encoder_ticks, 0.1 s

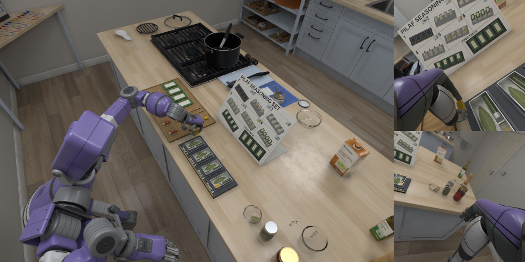R joints 155 73 -77 122 -86 99 -130, 414 -270 1170, 0 0 -100, 100 0 0, 96, tips 15 -12 123, 21 106 124, 4 106 125, -13 107 122. L joints 120 74 -81 112 59 -84 67, 531 374 977, -1 0 -100, -87 -50 0, 10, tips 15 -30 124, 15 -65 125, 7 -44 66, -10 -42 59. Torso joints 367. Base. Camera 539 -464 1953, 0 66 -75, 100 0 0
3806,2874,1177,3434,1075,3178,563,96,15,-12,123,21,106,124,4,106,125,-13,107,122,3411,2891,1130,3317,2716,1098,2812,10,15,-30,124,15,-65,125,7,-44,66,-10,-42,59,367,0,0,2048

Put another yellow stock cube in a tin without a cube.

3807,2873,1178,3433,1075,3178,563,96,15,-12,123,21,106,124,4,106,125,-13,107,122,3411,2799,1132,3324,2698,1040,2891,0,15,-34,123,16,-59,124,7,-45,66,-10,-41,60,367,0,0,2048
